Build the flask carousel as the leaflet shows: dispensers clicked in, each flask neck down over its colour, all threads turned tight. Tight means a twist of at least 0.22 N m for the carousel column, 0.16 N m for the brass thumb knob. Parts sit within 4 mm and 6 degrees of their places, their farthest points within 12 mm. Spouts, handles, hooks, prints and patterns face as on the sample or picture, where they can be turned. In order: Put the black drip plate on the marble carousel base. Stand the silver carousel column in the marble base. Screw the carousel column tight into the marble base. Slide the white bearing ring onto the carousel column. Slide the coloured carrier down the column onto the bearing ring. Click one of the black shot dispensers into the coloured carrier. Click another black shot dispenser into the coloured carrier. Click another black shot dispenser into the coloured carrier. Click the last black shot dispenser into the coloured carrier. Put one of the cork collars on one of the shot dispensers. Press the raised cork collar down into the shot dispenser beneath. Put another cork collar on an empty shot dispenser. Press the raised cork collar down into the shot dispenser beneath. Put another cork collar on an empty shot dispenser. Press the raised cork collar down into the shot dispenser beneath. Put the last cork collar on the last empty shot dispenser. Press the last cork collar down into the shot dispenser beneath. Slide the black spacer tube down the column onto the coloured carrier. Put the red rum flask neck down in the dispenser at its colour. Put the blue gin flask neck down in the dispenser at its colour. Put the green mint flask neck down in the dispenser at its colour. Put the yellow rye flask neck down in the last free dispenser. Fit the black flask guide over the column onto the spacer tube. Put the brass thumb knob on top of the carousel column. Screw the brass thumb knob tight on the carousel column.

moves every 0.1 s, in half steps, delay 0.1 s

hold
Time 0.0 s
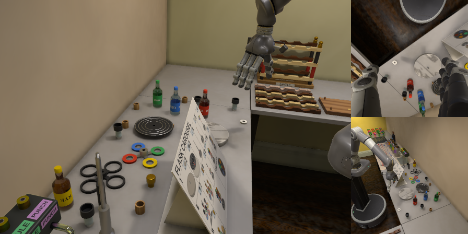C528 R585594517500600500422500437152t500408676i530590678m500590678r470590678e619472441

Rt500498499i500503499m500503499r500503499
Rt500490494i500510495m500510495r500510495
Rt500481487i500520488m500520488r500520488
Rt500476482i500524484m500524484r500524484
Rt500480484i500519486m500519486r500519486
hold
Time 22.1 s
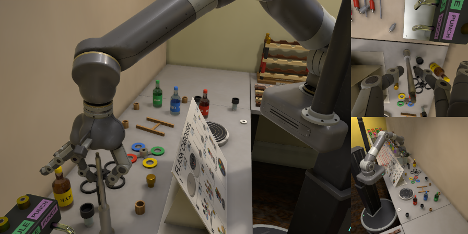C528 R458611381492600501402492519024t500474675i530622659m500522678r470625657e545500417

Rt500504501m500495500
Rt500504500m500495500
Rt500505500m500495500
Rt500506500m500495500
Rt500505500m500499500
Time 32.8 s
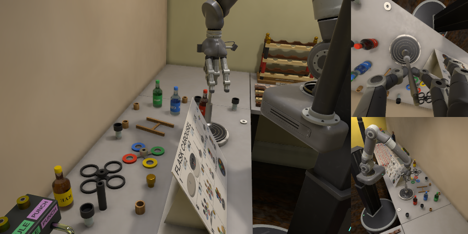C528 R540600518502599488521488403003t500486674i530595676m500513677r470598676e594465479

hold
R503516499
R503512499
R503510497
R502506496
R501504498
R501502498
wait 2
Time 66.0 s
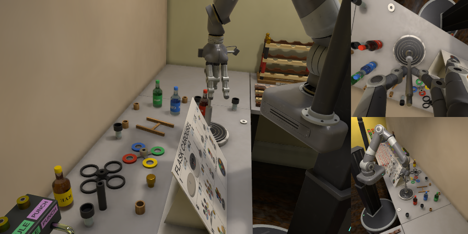C528 R540604517500600500518500402006t500484675i530601674m500513678r470594676e559479438

R500498500500492500500t500498500m500501500e491508490
R502500501500484500500t500497500m500502500e494506493
R500500500500468500500t500497499m500503499
R500500500500448500500t500495500i500507496m500506500r500509496
R502500501500426500500i500513491m500506500r500517491
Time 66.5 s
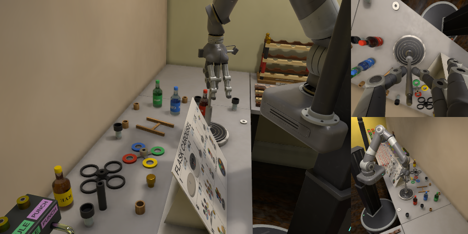C528 R540603517500600500537500407013t500480675i530602674m500516678r470594676e561478439

R504500502500406500500i500511492m500504500r500517490
R502500501500398500500i500510492r500516489e551462549
R500498500500396500500i500512491r500515489
R500498500500396500500i500510492
R500500500498396499500i500507494r500507495
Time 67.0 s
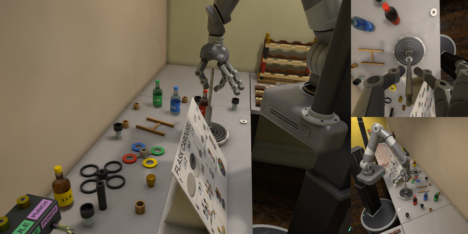C528 R540604517501600500594499465021t500477676i530617663m500521678r470618663e571470449

R500500500498396499500
R499500502499398502500r500501499
R500498500499398502500r500501499
R500498500500398500500
R500500500500396500500
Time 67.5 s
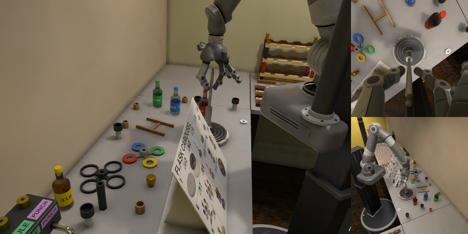C528 R540603517500600500573500568021t500477676i530624657m500521678r470623659e581465459

R500500500498396499500
R500500500498398499500
R500500500500398500500
R500500500500396500500
R500500500498396499500
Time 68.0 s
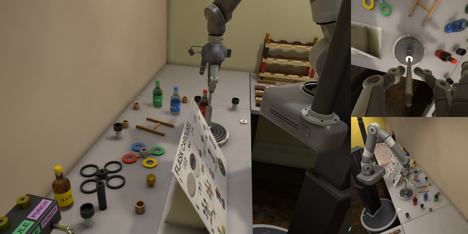C528 R540604517501600501481500598021t500477676i530624657m500521678r470623659e585464465

R500500500498398499500
R500500500500398500500
R500498500500396500500e508498508
R500498500498396499500
R500500500498396499500
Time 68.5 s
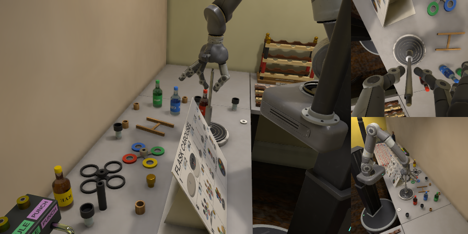C528 R540603517501600501411500545021t500477676i530624657m500521678r470623659e588464467

R500500500498396499500
R503500499500398500500
R501500498499400502500
R501500498498402499500
R500500500500402500500
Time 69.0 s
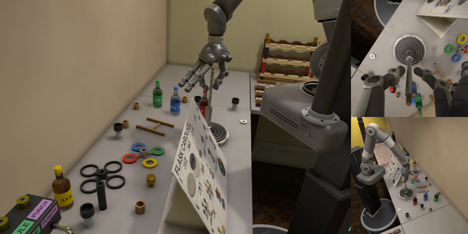C528 R540603517500600500419500441021t500477676i530624657m500521678r470623659e591463471

R500500500500402500500
R502500501500402500500e504500506
R502500501500402500500
R500500500498400499500
R500500500498418499500
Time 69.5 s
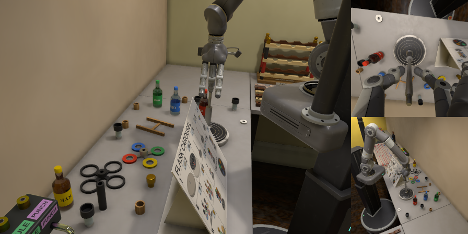C528 R540603517500600500502500400021t500477676i530624657m500521678r470623659e593463474

R500500500500446500500
R500500500500470500500
hold
hold
Rt500501500m500499500
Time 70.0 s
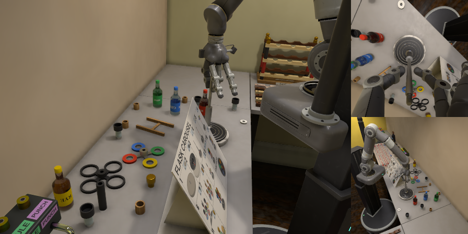C528 R540603517501600500539500408021t500477676i530624657m500521678r470623659e594463475

Rt500505500m500495500
hold
Rt500505500m500495500
Rt500505500m500495500
Rt500503499i500500501m500495498
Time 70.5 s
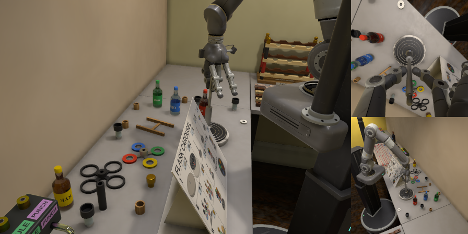C528 R540603517501600500538500408010t500482676i530624657m500516678r470623659e594463475

Rt500512495i500495504m500481492r500499501
Rt500521490i500493506m500468483r500495504
Rt500524487i500490508m500464479r500492507
R500498500500504500500t500525488i500494505r500491507
R500498500500512500500t500524488i500496503m500466480r500492506
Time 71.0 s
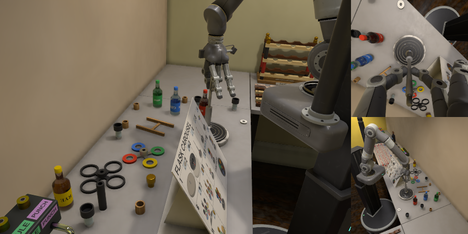C528 R540604517501600500538500407005t500484675i530613667m500513677r470617664e594463475

R500498500502526501500t500523489i500498501m500466481r500492505
R500498500502542501500i500498502r500494504
R500498500500564500500i500498501r500494504
R500498500500586500500i500497502r500494504
R500498500502596501500i500499501m500467481r500496502
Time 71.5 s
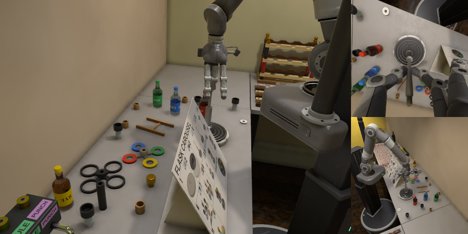C528 R540604517501600500496500400005t500484675i530607671m500513677r470606671e593463474

R500498500502600501500
R500498500500600500500e489502485
R500498500500600500500m500467482r500497501
R500498500500600500500r500496502
R500498500500598500500t500522489r500495502
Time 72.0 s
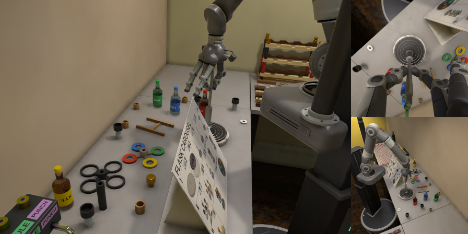C528 R540604517500600500411500455005t500484675i530608670m500513677r470600674e590464470

R500498500501598498500r500495502
R500498500501600498500
R500498500502600501500m500468482r500497501
R500498500502598501500
R500498500500598500500e485502485
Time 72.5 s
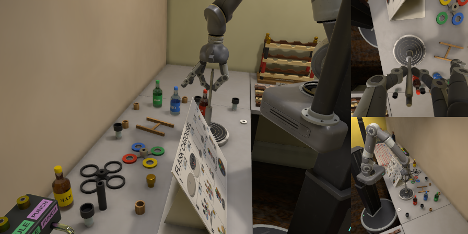C528 R540604517500600500408500539005t500484675i530608670m500513677r470595676e588464468

R499498502500600500500
R502498501500600500500
R502498501500600500500
R502498501501598498500
R502498501501598498500
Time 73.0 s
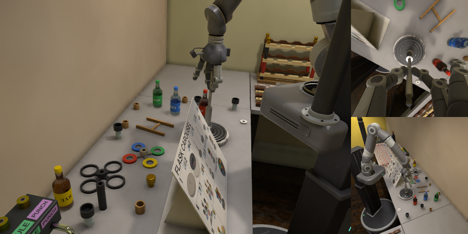C528 R540604517500600500480500598005t500484675i530608670m500513677r470594676e585464465

R502498501500600500500
R502498501500600500500e483504478
R502498501502600501500
R502498501502598501500
R502498501500598500500
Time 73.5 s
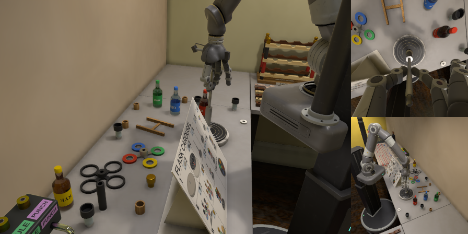C528 R540604517500600500569499572005t500484675i530608670m500513677r470594676e580465459

R502498501500600500500
R502498501500600500500
R503498499500600500500e470514468
R502498501500598500500
R501498498500598500500
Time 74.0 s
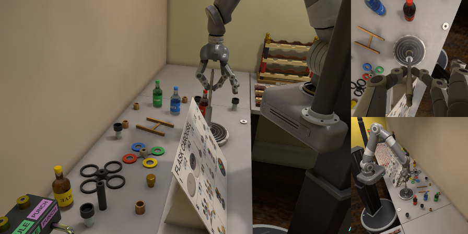C528 R540604517500600500599500485005t500484675i530608670m500513677r470594676e574468453

R501498498500600500500
R501498498501600498500
R501498498501598498500
R500498500502598501500
R502498501502582501500e457538456
